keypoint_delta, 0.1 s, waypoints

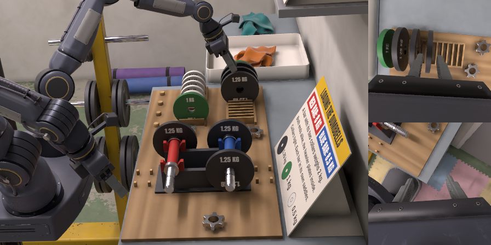R -217 781 1128, 37 90 23, 52 0 -85, 69. L 104 847 1878, 44 90 -2, -5 0 -100, 29. Base. Camera 1853, -4 49 87, 100 7 0

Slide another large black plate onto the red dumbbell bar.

R501500500498501498499500499 L518535499499501501499501501 B501500500
